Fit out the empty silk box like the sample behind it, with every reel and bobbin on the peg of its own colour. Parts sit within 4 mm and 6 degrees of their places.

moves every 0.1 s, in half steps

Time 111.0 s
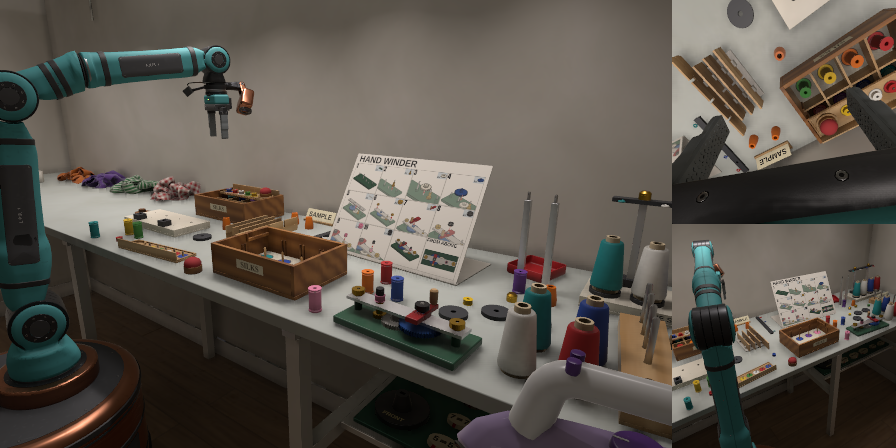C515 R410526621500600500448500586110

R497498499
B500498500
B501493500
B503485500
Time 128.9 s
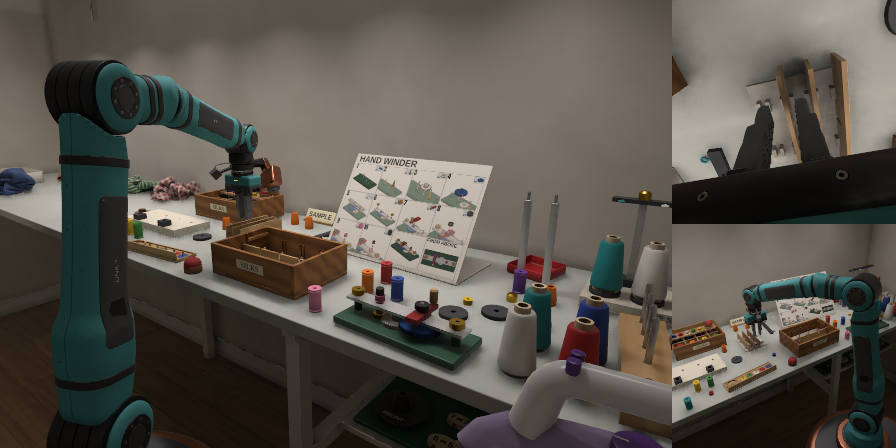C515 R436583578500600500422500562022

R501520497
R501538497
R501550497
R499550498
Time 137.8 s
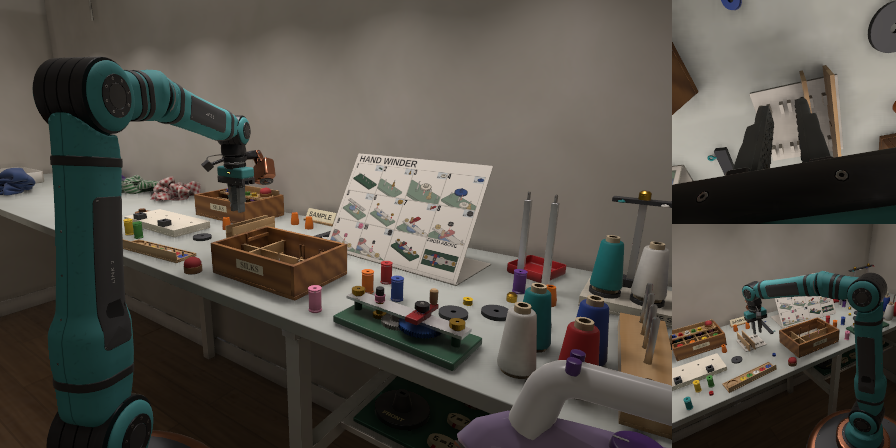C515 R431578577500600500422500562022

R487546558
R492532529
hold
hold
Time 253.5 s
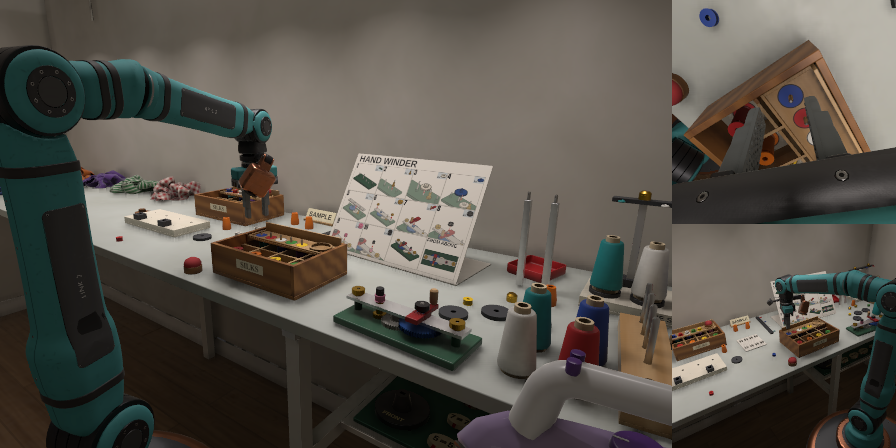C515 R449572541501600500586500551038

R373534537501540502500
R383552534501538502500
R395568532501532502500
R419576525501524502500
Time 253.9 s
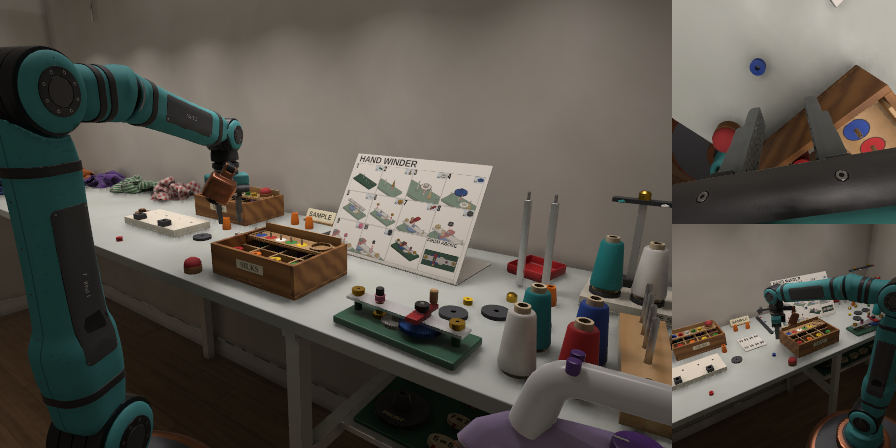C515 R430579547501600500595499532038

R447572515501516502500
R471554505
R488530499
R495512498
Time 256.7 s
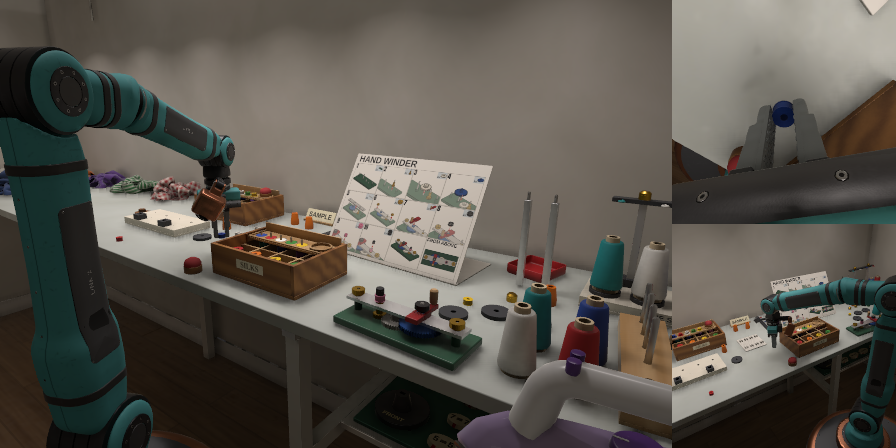C515 R425588549500600500596500529019

R561386478502462499500
R572412473500456500500
R580442471500452500500
R583470469499452498500
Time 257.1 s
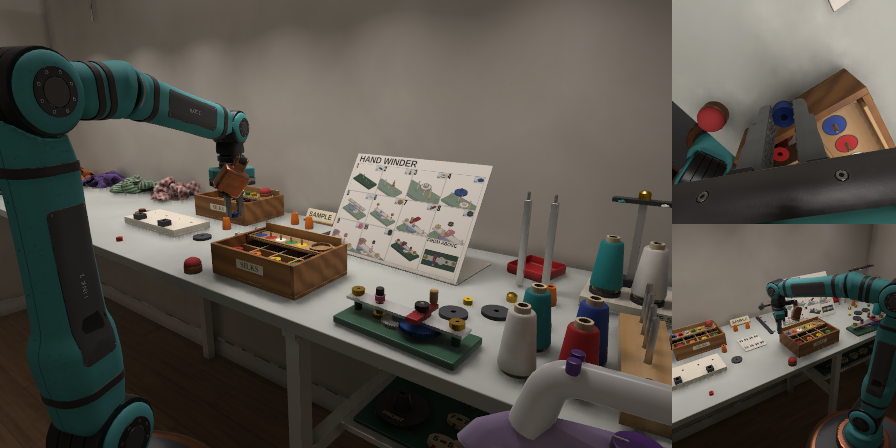C515 R437572545499600500585501553019

R581488470499450498500
R581500470499452498500
R572506473499456498500
R560510477502464499500
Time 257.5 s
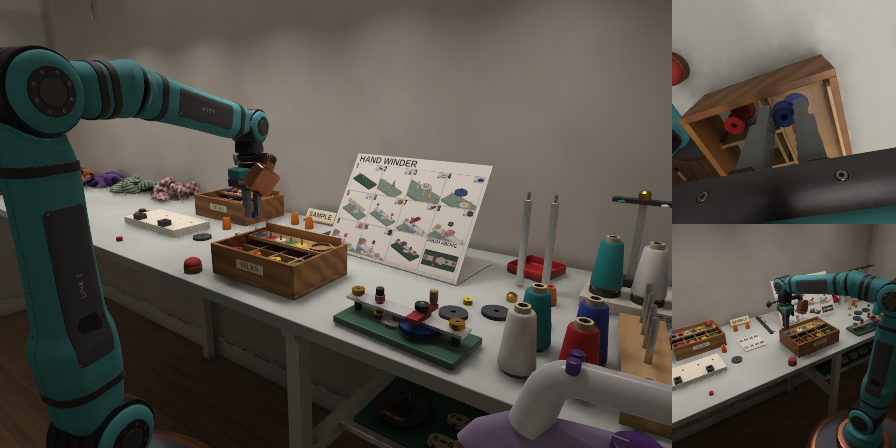C515 R450572540499600500568501574019

R541510484502476499500
hold
R509500496499494498500
R501498497
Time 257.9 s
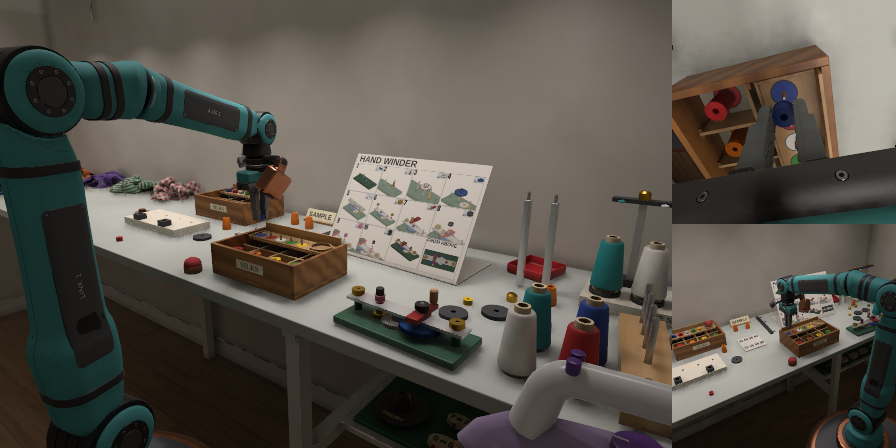C515 R454573539500600500561500579019

hold
hold
R499512498
R499526498
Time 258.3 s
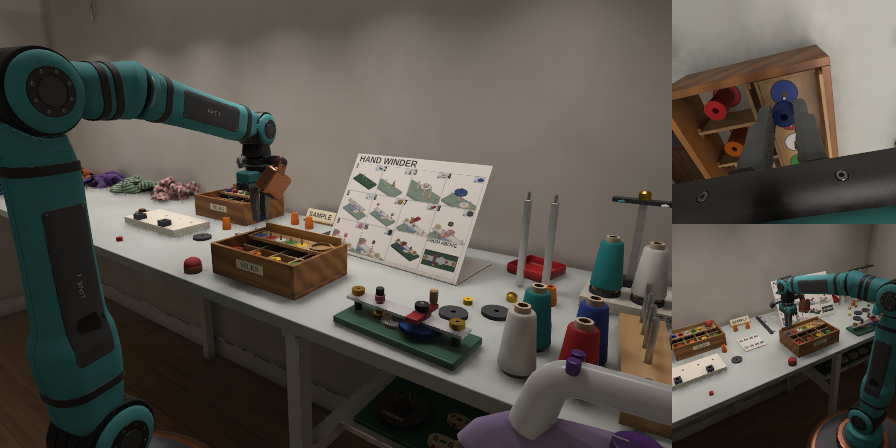C515 R454574539500600500561500579019

R499536498
R499536498
R498530496
R498526496
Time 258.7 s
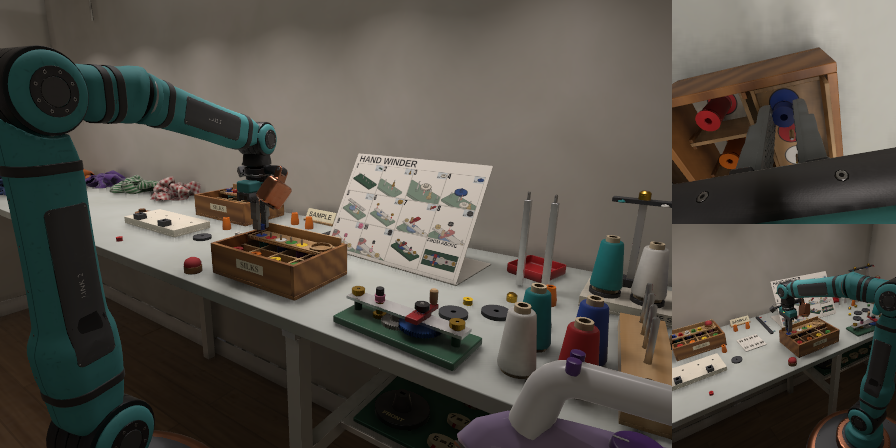C515 R454579539500600500561500579019

R499520498
R499518498
R499514498
hold
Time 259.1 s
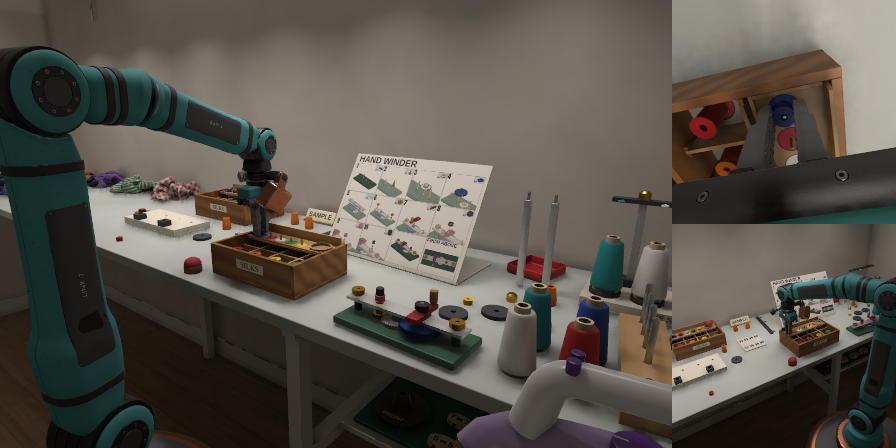C515 R454583539500600500561500579019

R499504498
hold
hold
hold
hold
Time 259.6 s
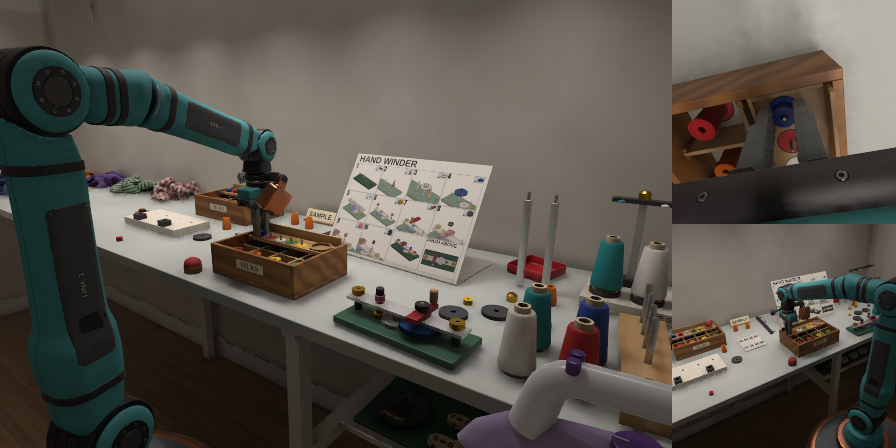C515 R454584539500600500561500579019

R501496497500500500510
hold
hold
R499498498
R499488498
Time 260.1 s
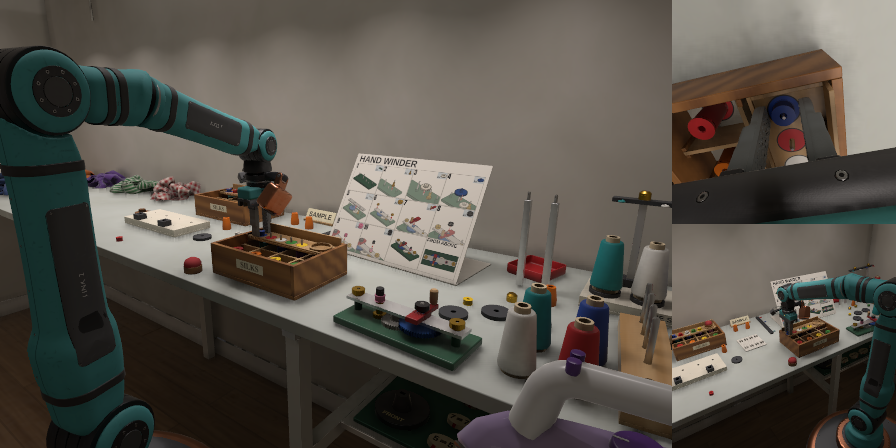C515 R454583539500600500561500579029

R499466498
R496440497
R490414494
R472412485500502500536
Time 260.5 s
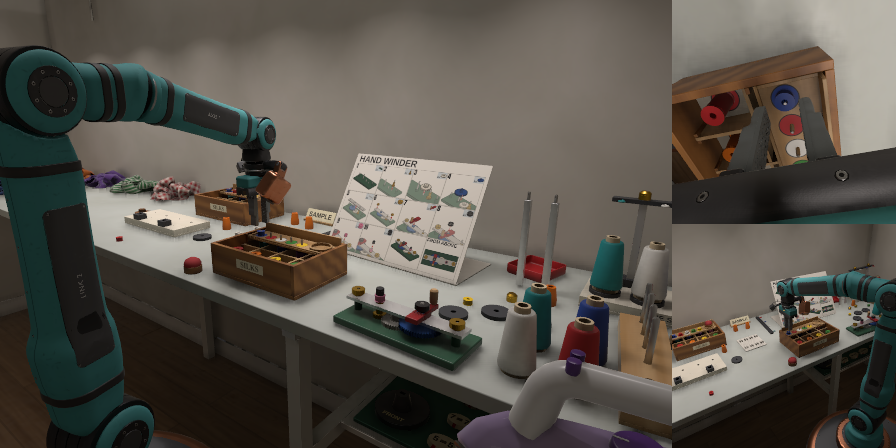C515 R454576539500600500561500579029

R446430473500506500500
R418456461500508500500
R394480450501510502500
R382490443501510502500
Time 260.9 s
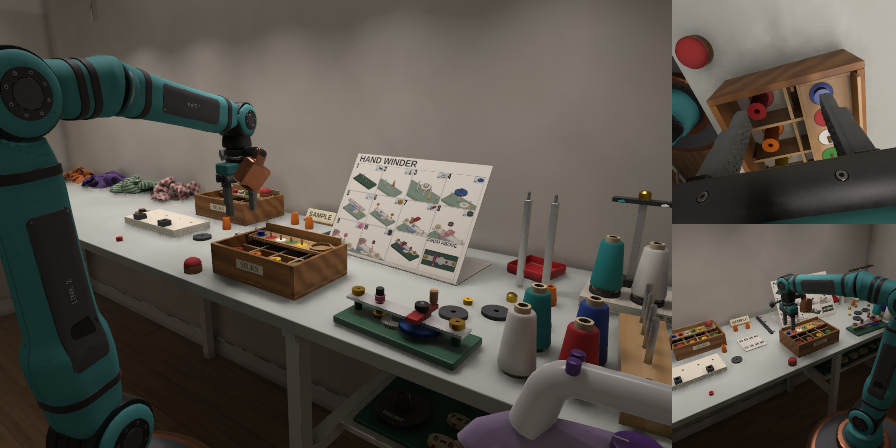C515 R440567533500600500565500576065

R376496441501510502500
R379508442500510500500
R385528446500510500500
R401556454500510500500
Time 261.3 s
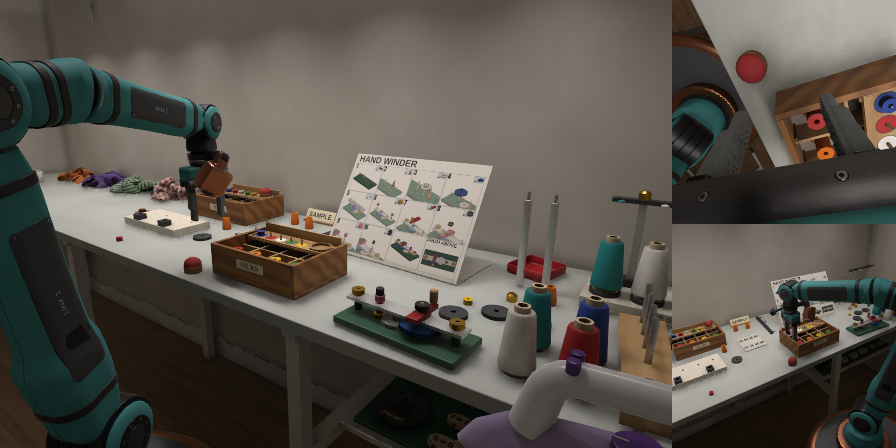C515 R421569524501600500569500572065

R421584463501508502500
R446596473
R468586485
R485560492
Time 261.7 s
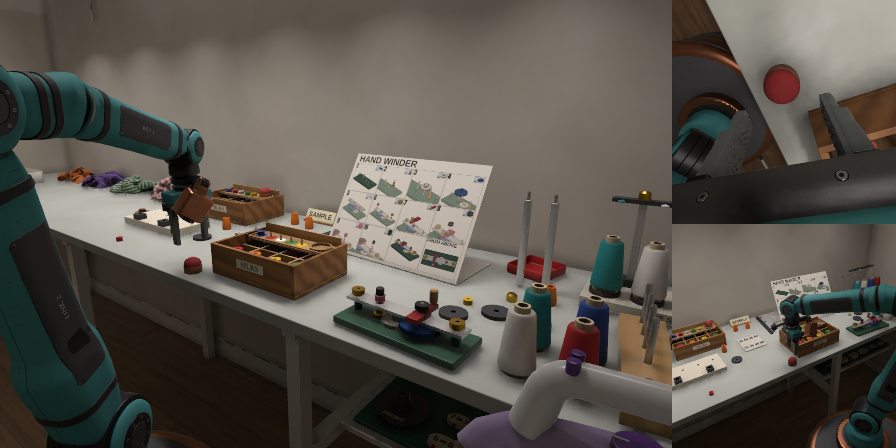C515 R413584520500600500571500570065

R494532496
hold
hold
hold
R497516499
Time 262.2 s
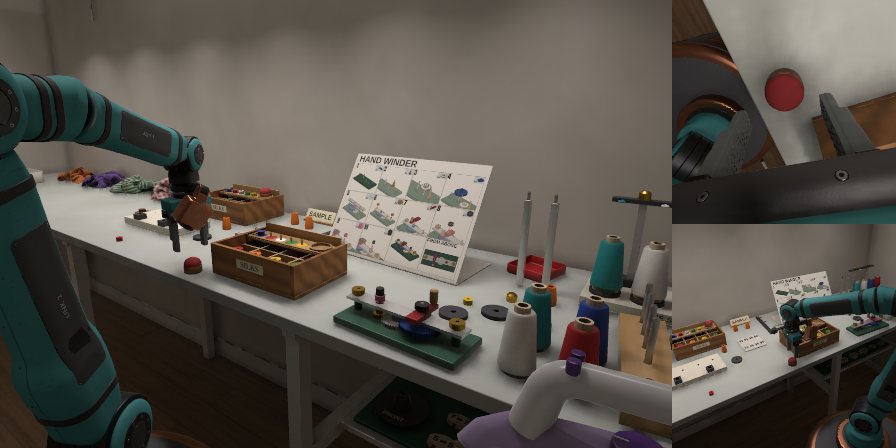C515 R412587520500600500571500570065

R497534499
R498552501
R499556498
R499550498
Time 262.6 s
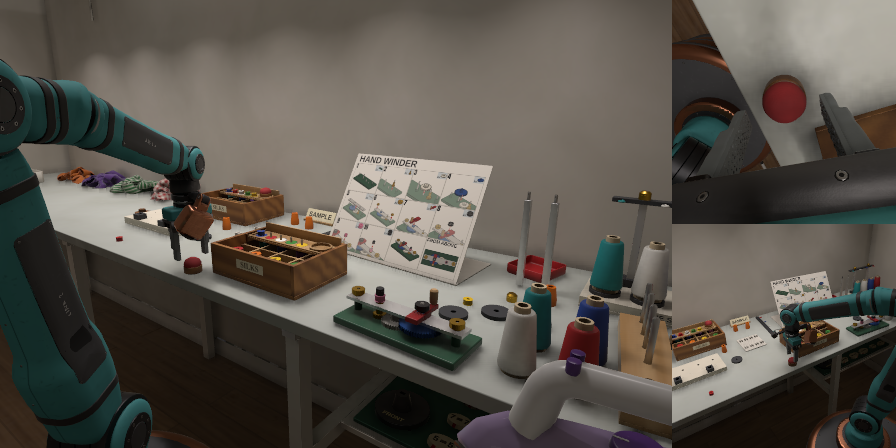C515 R412593520500600500571500570065

R499540498
R499526498
R499516498
R499508498
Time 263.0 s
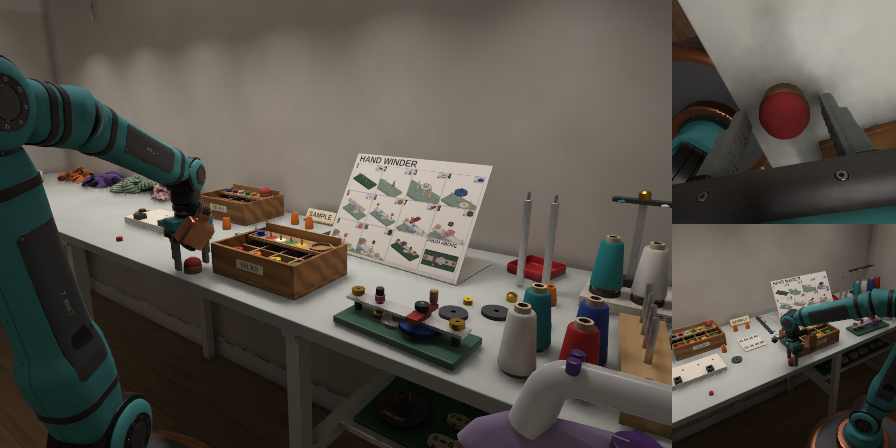C515 R412599520500600500571500570065

hold
hold
R499498498500500500460
R499498498500500500460
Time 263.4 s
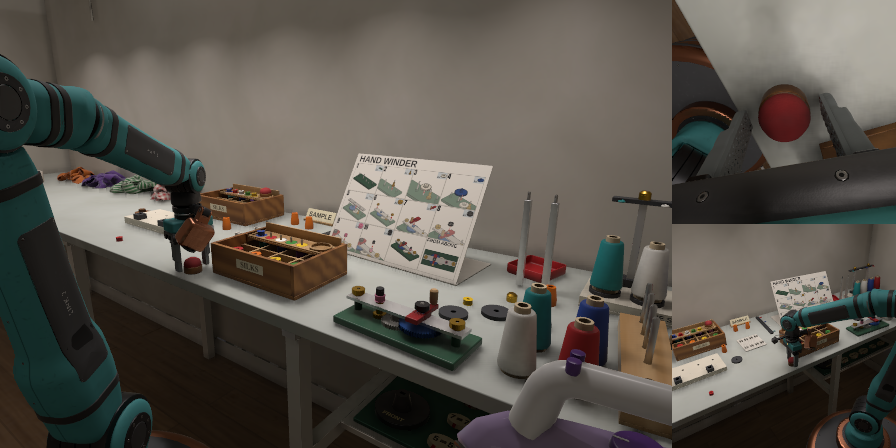C515 R412600520500600500571500570054

R499498498500500500460
R499498498500500500490
R499494498500500500490
R500476500500500500490
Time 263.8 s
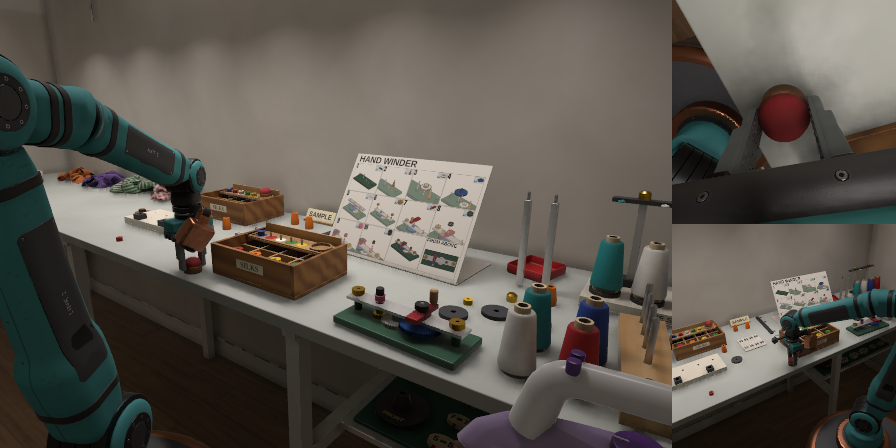C515 R412599520500600500571500570043

R502452499500502500500
R510418497500506500500
R522390495500510500500
R539376494500514500500
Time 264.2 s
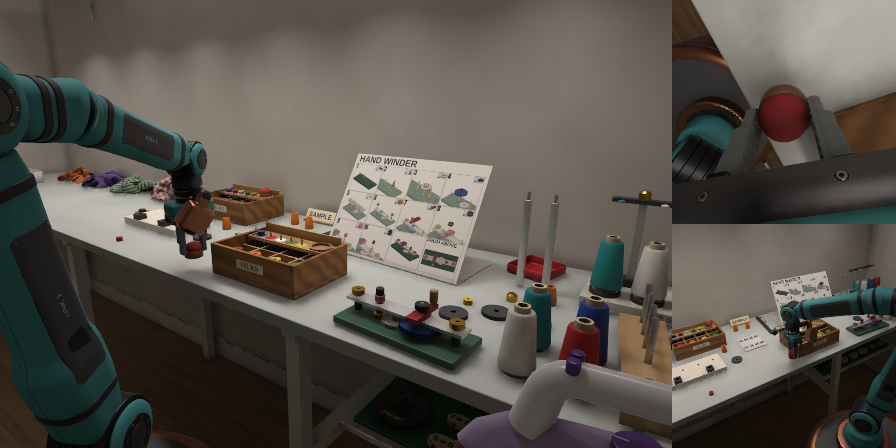C515 R414587520500600500573500568043

R554374491500520500500
R575388489499528498500
R592402487499536498500
R609430485499542498500
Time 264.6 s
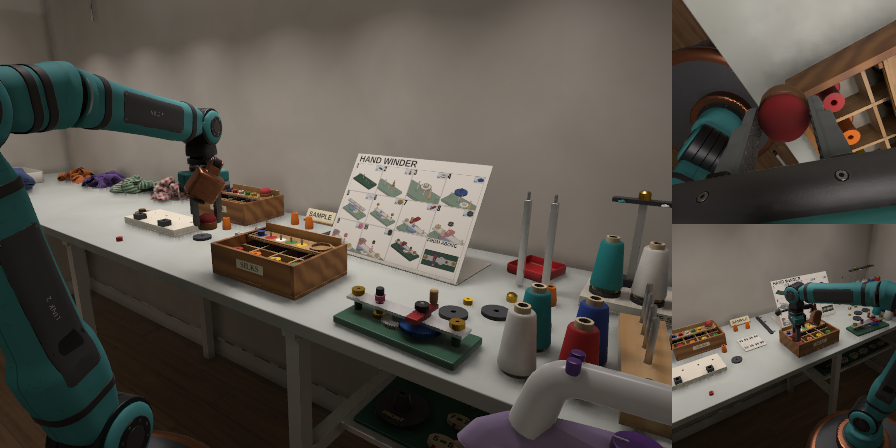C515 R427569518499600500583500556043

R619454483500546500500
R625476482499548498500
R627490481499548498500
R627496481499550498500
